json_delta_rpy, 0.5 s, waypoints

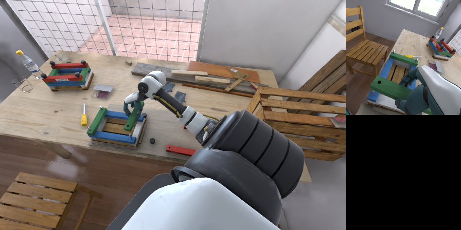R 463 -276 190, -14 30 -95, 93 38 -1, 26, tips 15 26 124, 23 66 126, 6 67 125, -10 42 56, -22 41 51. Base. Head -51 54. Camera 38 -61 793, 37 -45 -81, -77 -64 0

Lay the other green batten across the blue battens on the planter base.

{"arm": {"position": {"x": -4.9, "y": 15.3, "z": -20.2}, "rotation": {"roll": 2.0, "pitch": 0.0, "yaw": 7.5}, "grip": 0.11, "thumb": {"thumb_x": 4.5, "thumb_y": 37.8, "thumb_z": -16.0}, "index": {"index_x": -2.4, "index_y": -21.1, "index_z": -7.2}, "middle": {"middle_x": -0.9, "middle_y": -17.4, "middle_z": -7.4}, "ring": {"ring_x": 0.0, "ring_y": 1.0, "ring_z": 0.0}, "little": {"little_x": 0.0, "little_y": 0.9, "little_z": -0.9}}}
